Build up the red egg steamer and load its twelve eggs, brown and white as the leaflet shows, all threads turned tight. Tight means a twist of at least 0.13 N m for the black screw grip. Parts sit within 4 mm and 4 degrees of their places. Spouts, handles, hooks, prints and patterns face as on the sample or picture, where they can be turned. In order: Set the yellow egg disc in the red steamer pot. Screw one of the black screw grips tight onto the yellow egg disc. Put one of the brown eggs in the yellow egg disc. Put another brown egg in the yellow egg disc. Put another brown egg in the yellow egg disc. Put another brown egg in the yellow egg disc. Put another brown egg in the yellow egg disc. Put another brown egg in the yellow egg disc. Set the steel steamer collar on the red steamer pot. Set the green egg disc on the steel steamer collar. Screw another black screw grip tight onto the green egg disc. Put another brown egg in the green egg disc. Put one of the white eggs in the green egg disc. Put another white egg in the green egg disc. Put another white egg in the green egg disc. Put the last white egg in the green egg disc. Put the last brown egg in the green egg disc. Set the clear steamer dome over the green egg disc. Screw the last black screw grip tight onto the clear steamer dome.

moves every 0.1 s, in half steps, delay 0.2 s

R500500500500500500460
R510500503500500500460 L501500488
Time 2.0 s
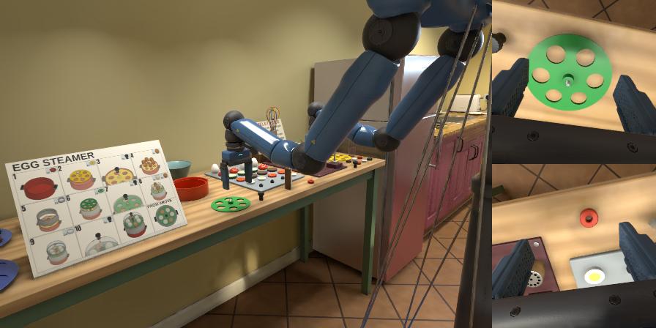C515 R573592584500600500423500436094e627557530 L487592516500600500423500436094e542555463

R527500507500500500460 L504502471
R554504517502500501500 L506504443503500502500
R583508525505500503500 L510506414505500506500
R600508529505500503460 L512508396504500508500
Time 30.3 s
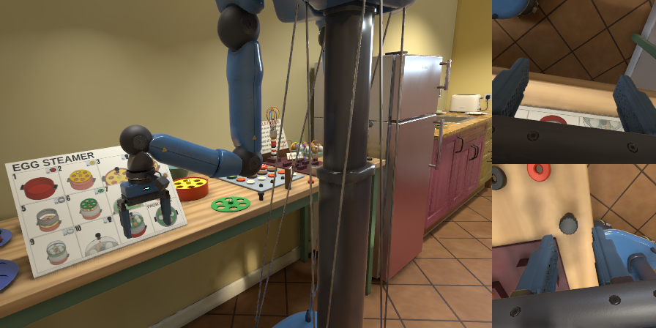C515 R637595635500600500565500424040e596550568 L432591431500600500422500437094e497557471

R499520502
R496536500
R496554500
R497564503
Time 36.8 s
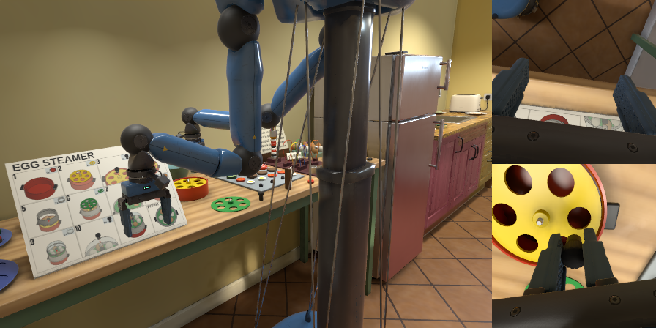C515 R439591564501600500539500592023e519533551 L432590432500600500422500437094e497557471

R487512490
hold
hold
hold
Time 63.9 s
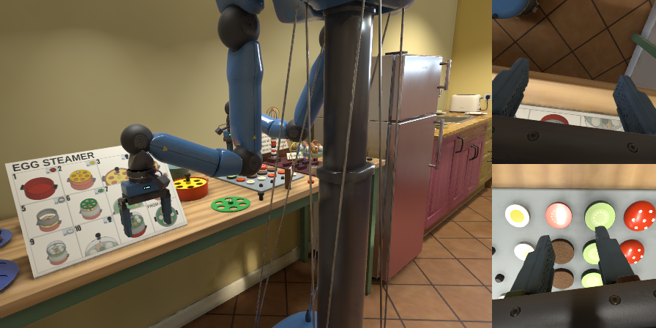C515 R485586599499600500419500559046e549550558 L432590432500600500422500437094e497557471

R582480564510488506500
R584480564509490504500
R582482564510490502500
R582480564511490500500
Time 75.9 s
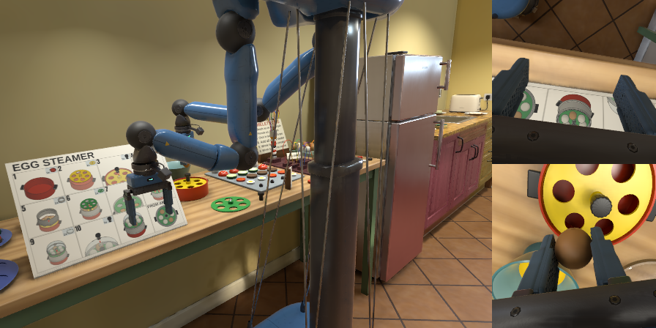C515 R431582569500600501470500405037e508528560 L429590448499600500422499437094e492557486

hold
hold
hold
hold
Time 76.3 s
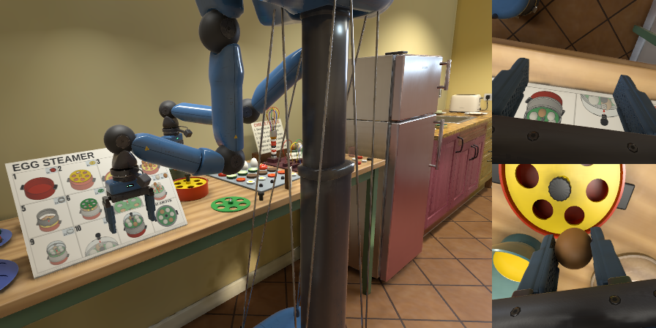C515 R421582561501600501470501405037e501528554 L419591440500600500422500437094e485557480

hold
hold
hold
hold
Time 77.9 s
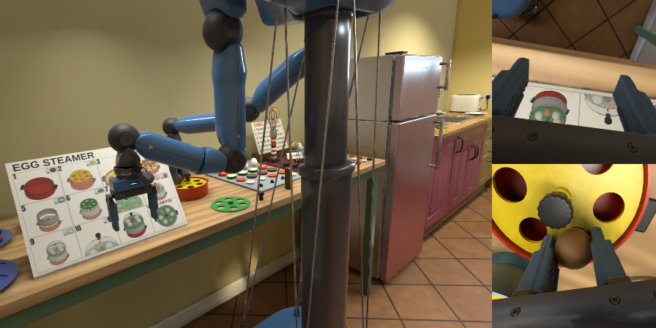C515 R421600561500600502472502404037e500526554 L420590441500600500422500437094e485557480

R503502499
hold
hold
hold
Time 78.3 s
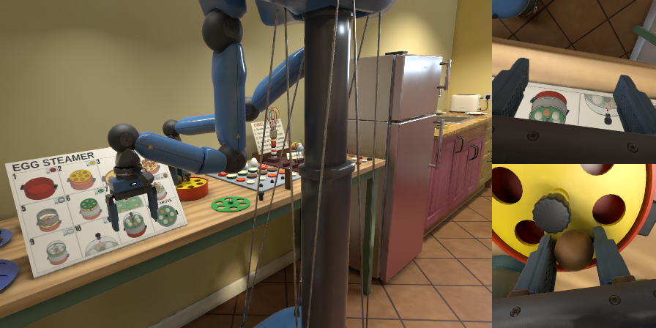C515 R421601561500600502472502404042e499526554 L420590441500600500422500437094e485557480

hold
hold
hold
R498500499
R496500498
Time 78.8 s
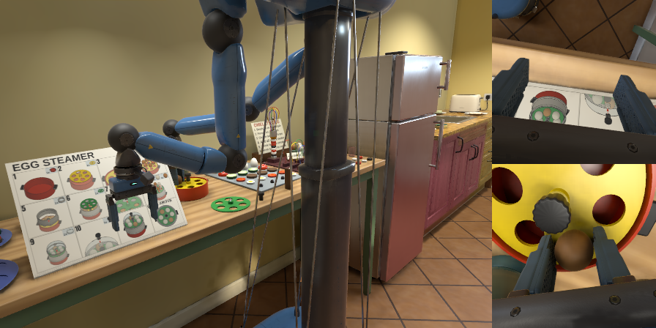C515 R421601561500600502472502404042e499526554 L420590441500600500422500437094e485557480

hold
hold
hold
R502490501
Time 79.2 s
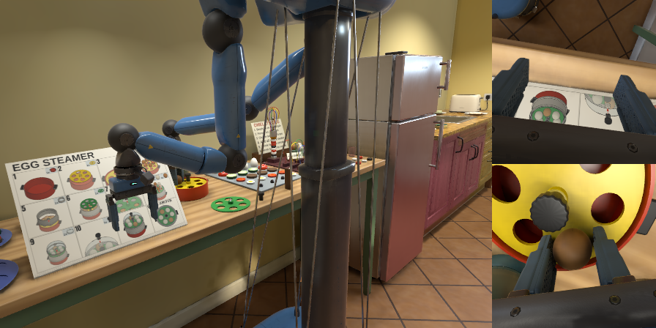C515 R421601561500600502472502404042e499525554 L420590441500600500422500437094e485557480

R502482501
R502472501
R505460504500504500500
R515446517498510499500
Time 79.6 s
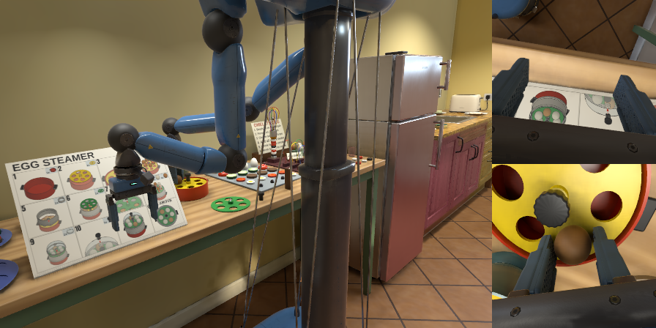C515 R421598561500600502472502404042e500526554 L420590441500600500422500437094e485557480

R530442532498514499505
R552464552498516499500
R570496567498516499500
R572526572498516499500
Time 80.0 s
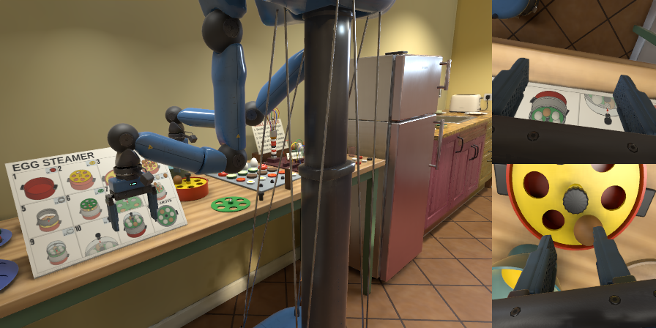C515 R424588565500600501466501406042e504531555 L420590441500600500422500437094e485557480

R564542565500514500500
R547542545500512500500
R526532526500508500500
R511516511
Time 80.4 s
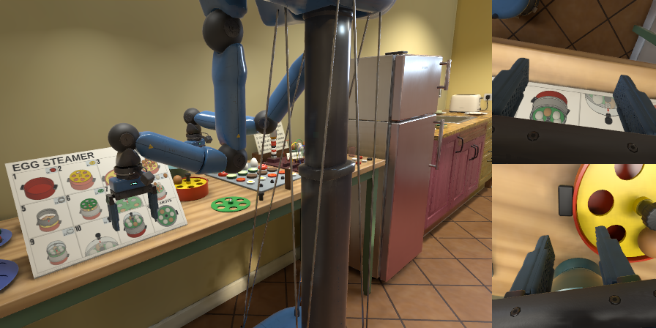C515 R441593581500600500454500411047e517540561 L420590441500600500422500437094e485557480

hold
R500500500
hold
hold
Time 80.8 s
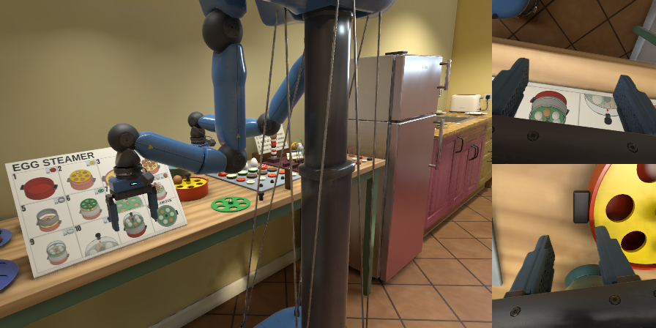C515 R443596583500600500452500412047e520542561 L420590441500600500422500437094e485557480

B500494500
B500483500
B500470500
B500460500
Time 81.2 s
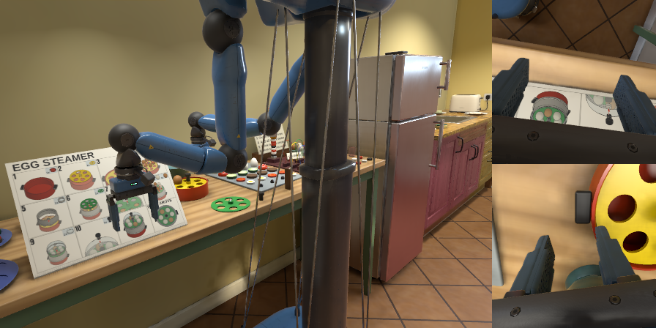C515 R444596584500600500452500412047e521542562 L421591441500600500422500437094e486557481

B500452500
B501446500
B501444500
B500445500
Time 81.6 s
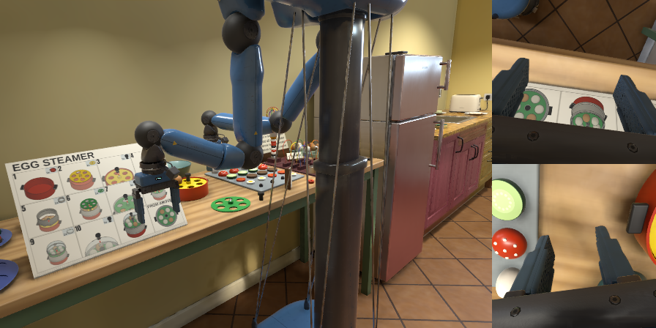C515 R459596596500600500452500412047e533542572 L436590454500600500422500437094e499557491

B500448500
B500454501
B500461501
B500471500
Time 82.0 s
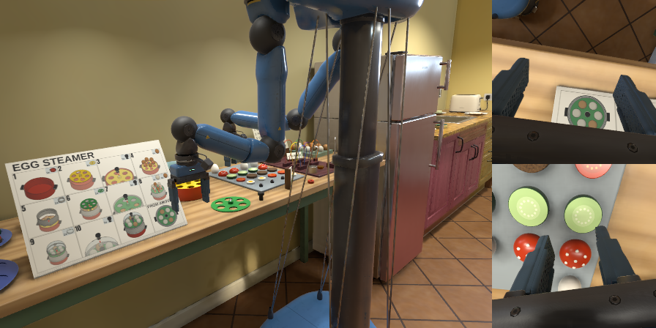C515 R478596612500600500452500412047e553542588 L455590470499600500422499437094e518557507

B500482499
hold
hold
hold
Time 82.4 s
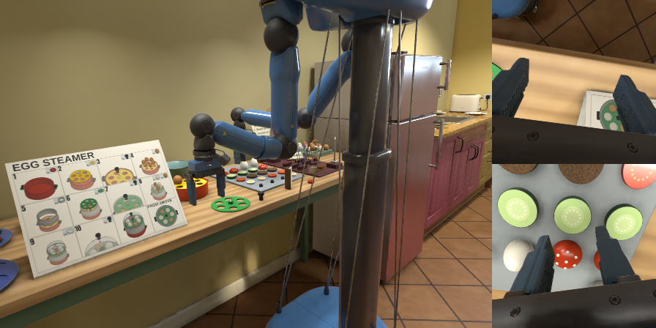C515 R487596620499600500452499412047e563542597 L465590477499600499422499437094e529557516

hold
hold
hold
R520492510500504500500 B500500500
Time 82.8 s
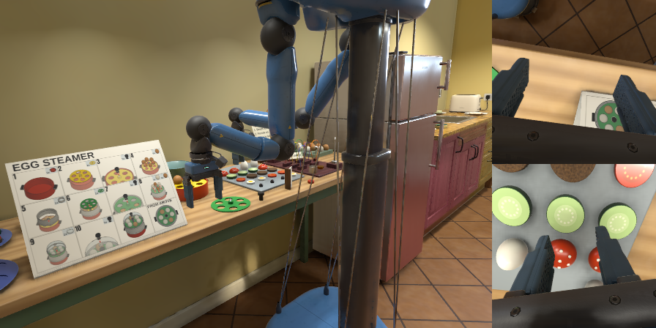C515 R485596618500600500452500412047e563542597 L463591476500600500422500437094e528557516

R533482515500506500500
R553472524500512500500
R575460533500516500500
R589456541500518500500
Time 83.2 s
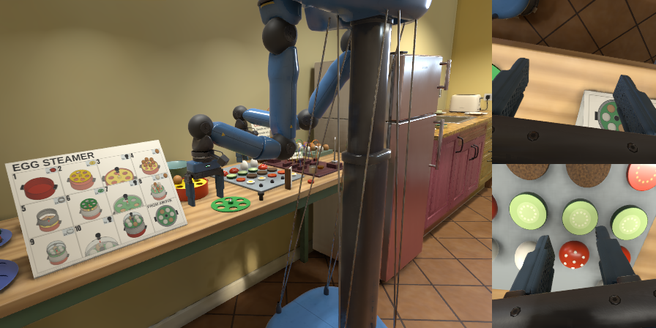C515 R490594621499600500450500413047e566544597 L464590477499600500422499437094e528557516

R594454545500520500500
R591454546505520509500
R588456544510518519500
R585454545511518520500
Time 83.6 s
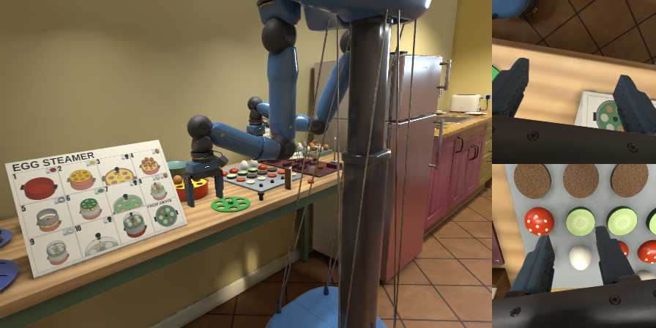C515 R510583630498600501437499422047e578550598 L463590476500600500422500437094e528557516

R583452551512520518500
R582452557515520517500
R581452561516520513500
R579452565515520510500
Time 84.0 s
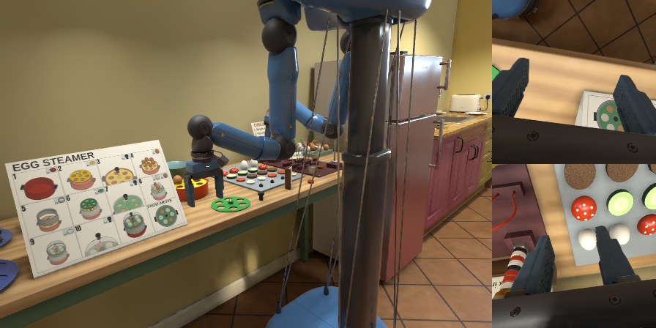C515 R527574639484598509428495431047e594555595 L463590476500600500422500437094e528557516

R579452567515520510500
R581454565516520509500
R581458567513522505500
R580476574509522499500
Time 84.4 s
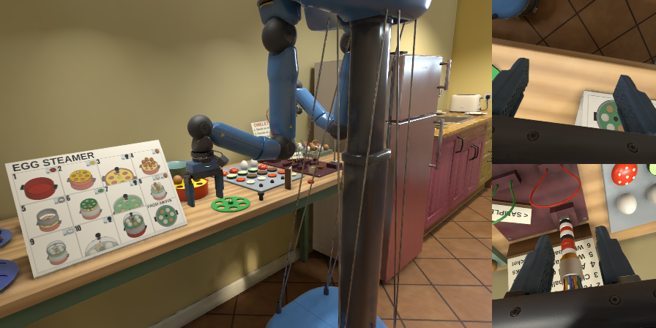C515 R547562655476594525418495443047e602556593 L463590476500600500422500437094e528557516

R580500580502522494500
R573524581493522491500
R566542581487522490500
R562552581481520488500
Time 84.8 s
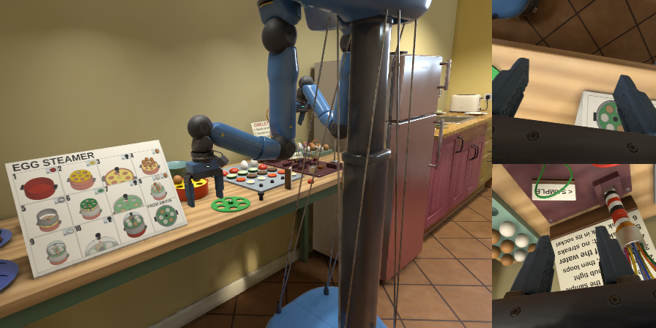C515 R565559671482593532410497457047e604556596 L463590476500600500422500437094e528557516

R558554580479520489500
R555552578476520490500
R552552579473520491500
R549552582473518491500
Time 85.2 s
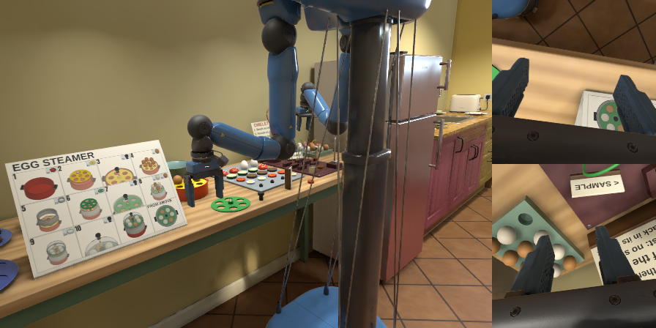C515 R578571688493598519404499472047e603553609 L463590476500600500422500437094e528557516

R546552583477518493500
R546550588486520497500
R546552588496520498500
R543552585503518499500
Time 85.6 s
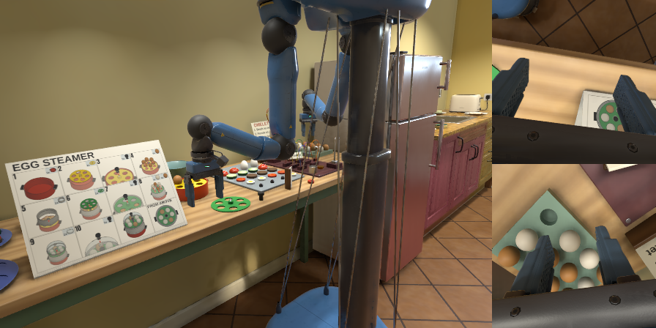C515 R587581704499600502401499484047e602545628 L463590476500600500422500437094e528557516

R540552577503518499500
R530542558502514501500
R517532533502510501500
R507516516
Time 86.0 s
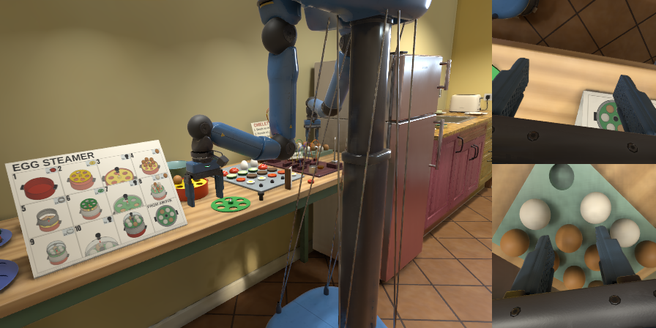C515 R598594724500600499400500500047e605535643 L463590476500600500422500437094e528557516

hold
R500498500
hold
R500502500500502500500
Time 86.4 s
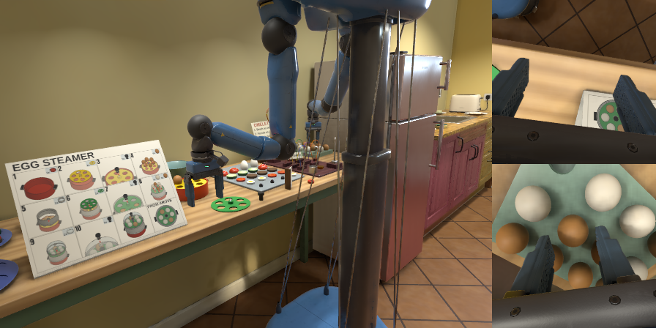C515 R599597727500600500400500503047e606531647 L463590476500600500422500437094e528557516

R501510503500506500500
R501518503500510500500
R501528503
R500536500500502500494
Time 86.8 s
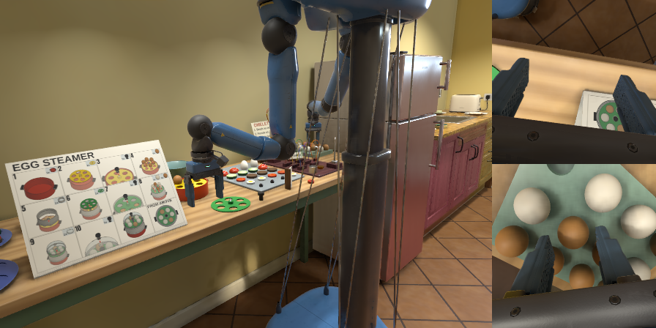C515 R599598727500600500400500505047e606530648 L463590476500600500422500437094e528557516

R500532500
R500522500
hold
hold
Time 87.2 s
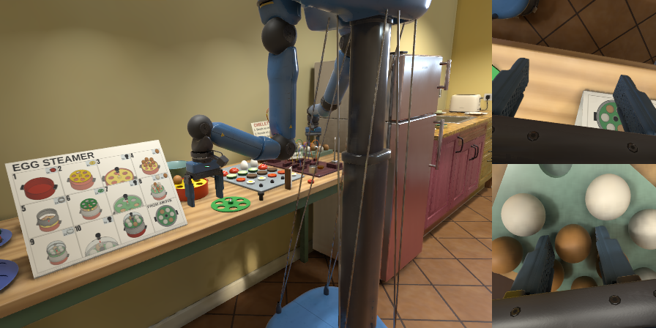C515 R599606727500600500400500508047e606528649 L463590476500600500422500437094e528557516

R501500498500500500492
hold
hold
hold
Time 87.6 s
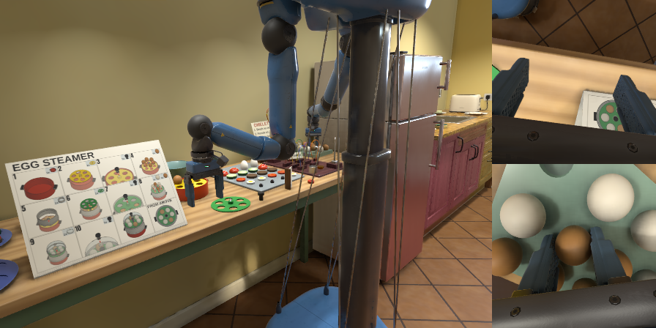C515 R599606727500600500400500508037e606528650 L463590476500600500422500437094e528557516

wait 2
R500482500
R499462497
R492438484500502500500
R484422461500504500500
R472426437500504500500
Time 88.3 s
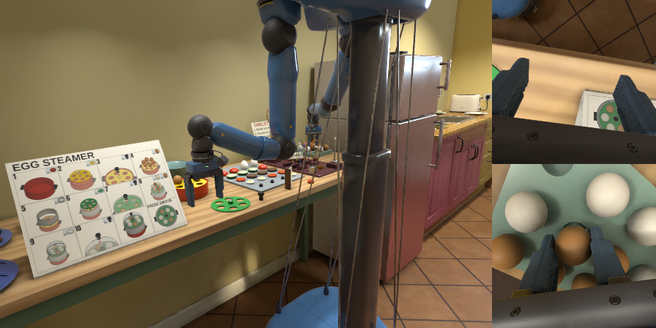C515 R599602727500600500400500508037e606530648 L463590476500600500422500437094e528557516

R464438418500504500500
R461448411498504499500
R461454411500504500500
R460456412510504502500
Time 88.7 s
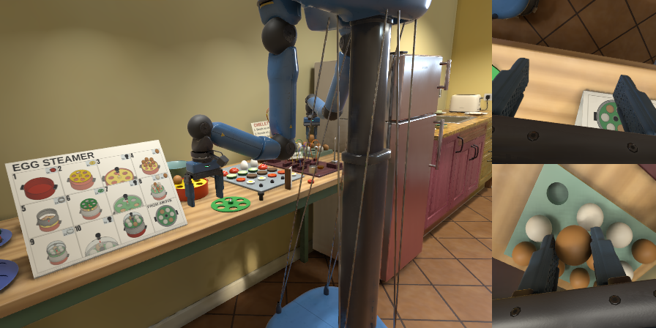C515 R594587714500600501401500511037e604541635 L463590476500600500422500437094e528557516

R462456413521504506500
R462456413525502508500
R458456412524502510500
R456454413521504513500
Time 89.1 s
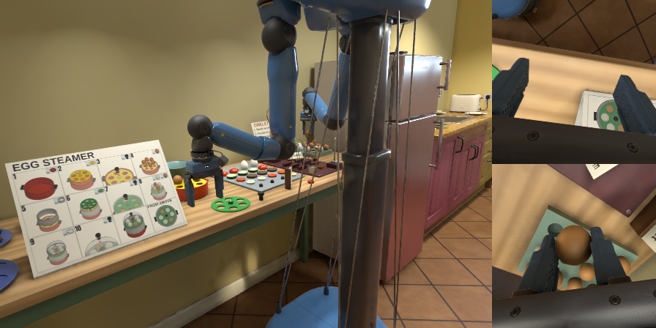C515 R586578697499600507401498513037e603550617 L463590476500600500422499437094e528557516

R450454415518504514500
R444458419516502515500
R440462419511502515500
R434474417502502516500
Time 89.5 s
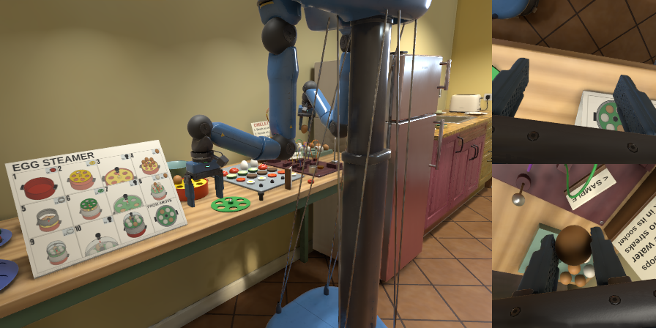C515 R575566675490596527402486515037e605556598 L463590476500600500422500437094e528557516

R431490416496500516500
R425506418491500511500
R420518420488502508500
R416522425484502507500
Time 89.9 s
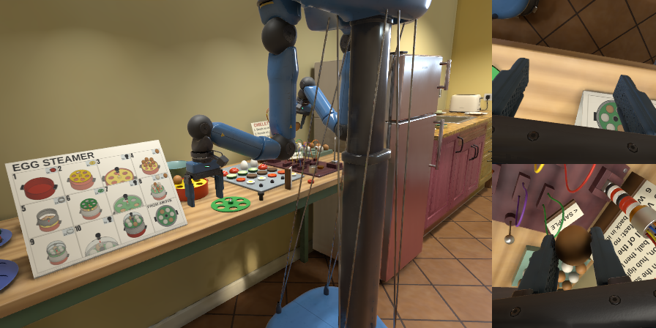C515 R561561657480593531404475515037e608557588 L463590476500600500422500437094e528557516

R414522430483500506500
R411522433484500502500
R410522435485502500500
R409522437486502498500
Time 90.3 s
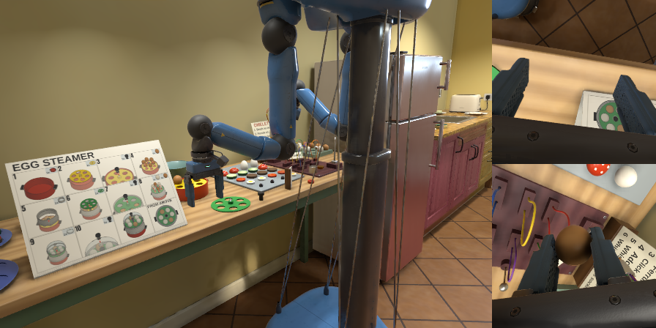C515 R546564642477594523406472519037e607557587 L463590476500600500422500437094e528557516

R408520439488502497500
R406520440489502495500
R404520444488502493500
R404520448487504488500
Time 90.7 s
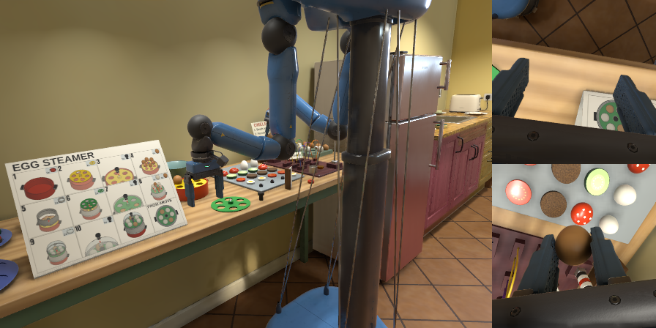C515 R526569628478597513406475523037e597556590 L463590476500600500422500437094e528557516

R402518454489504485500
R402518460490502481500
R400518464493504480500
R398516463496504483500
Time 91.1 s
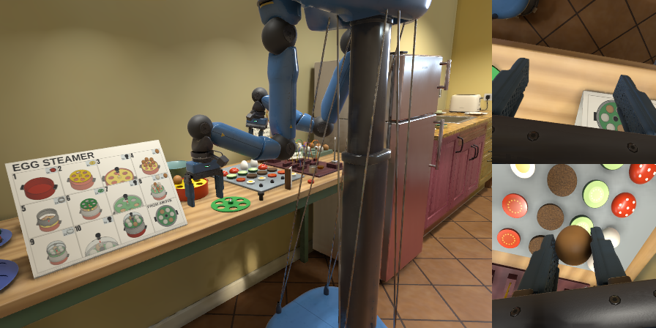C515 R503574614488599504405487527037e579551592 L463590476500600500422499437094e528557516

R398516463497504490500
R400518464497504497500
R407516464
R427510472499502502500
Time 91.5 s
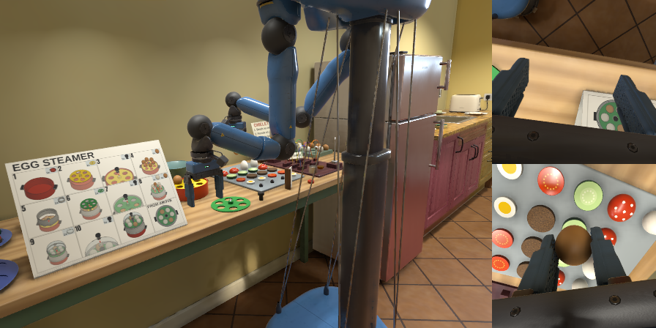C515 R481578606501600501405501530037e557539593 L463590476500600500422500437094e528557516

R453506483
R477504493
R493500497
hold
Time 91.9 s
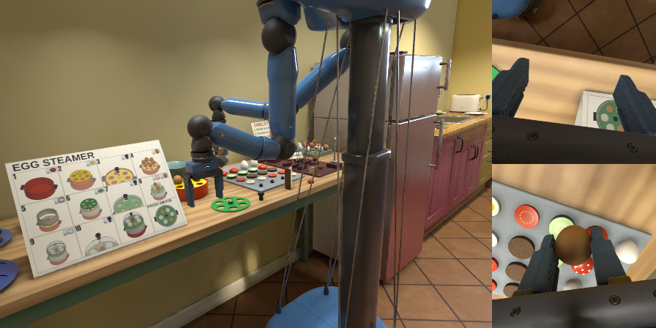C515 R466581601502600500405502531037e543527591 L463590476500600500422500437094e528557516

hold
hold
B500505500
B500514500
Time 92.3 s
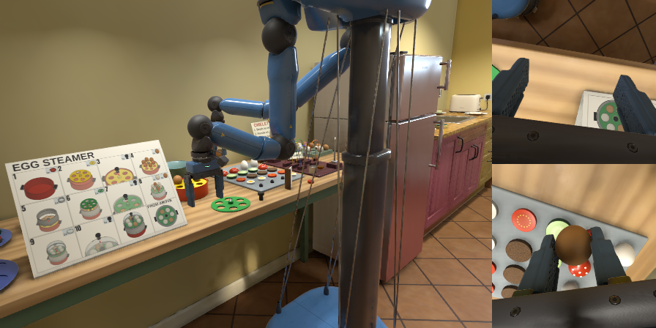C515 R464581600501600500405501531037e543526591 L463590476500600500422500437094e528557516

B500524500
B500532500
B500538500
B500543500
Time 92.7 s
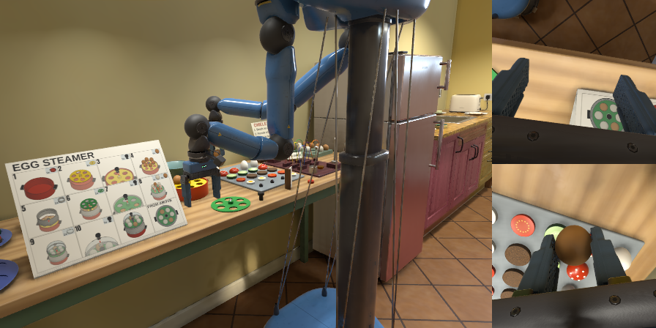C515 R461581597501600499405501532037e539526588 L460590473499600499422499437094e524557512

B500545500
B499545500
B499542500
B500538500
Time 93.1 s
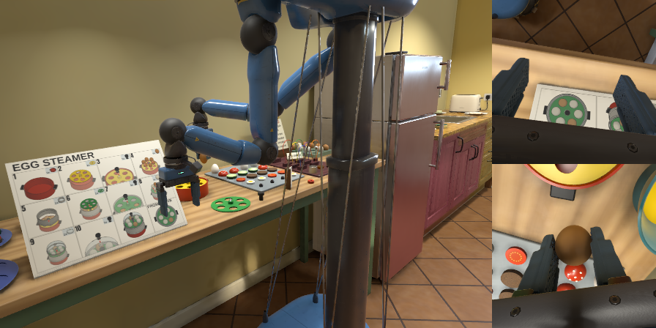C515 R445581585501600500405501531037e524526576 L444591461500600500422500437094e509557500

B500533500
B500526500
B500517500
R505498504
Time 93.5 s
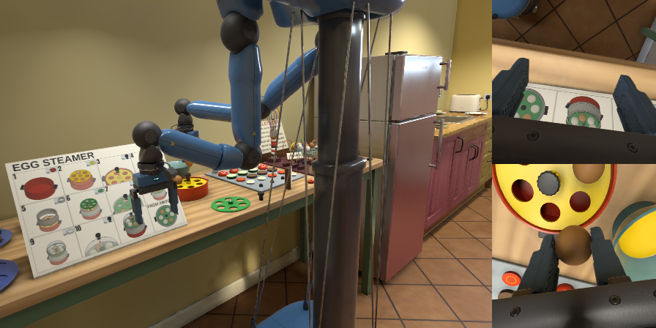C515 R432581573501600500405501531037e511526565 L431591449500600500422500437094e496557489

hold
hold
hold
hold
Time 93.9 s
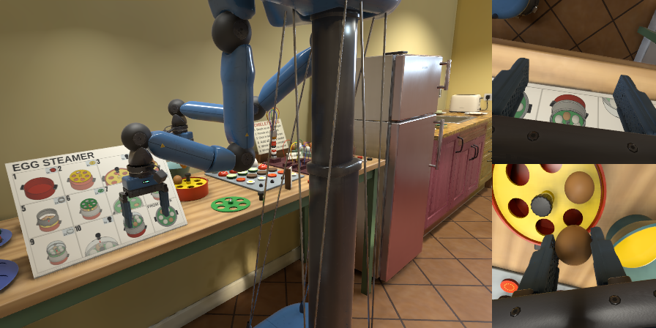C515 R428581570502600500405502531037e507526562 L427591446500600500422500437094e493557486

hold
R496516494 B500500500
R497534497
R502550501
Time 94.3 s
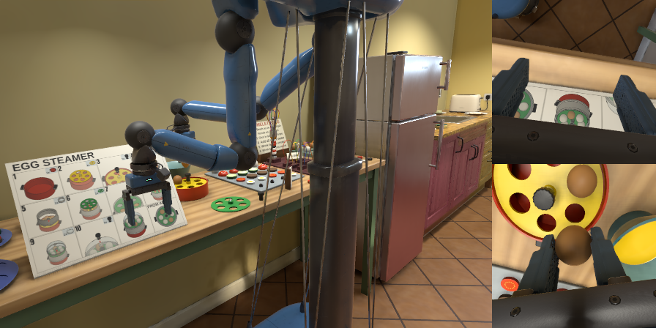C515 R429581571501600500405501532037e508526562 L428590447500600500422499437094e493557487

R504560502
R502556501
R498542499
R496530498
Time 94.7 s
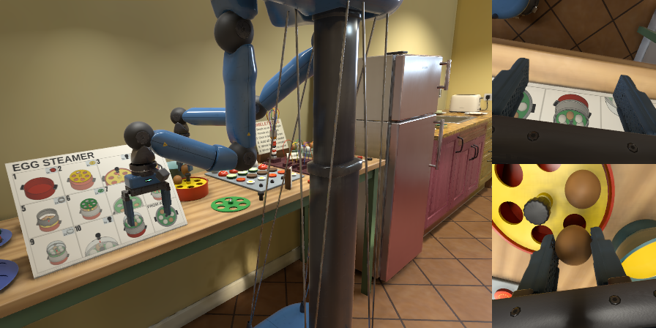C515 R429592571502600500405502532037e507525562 L428590447500600500422500437094e493557487

R499520497502500501510
R503510499502500501507
hold
hold
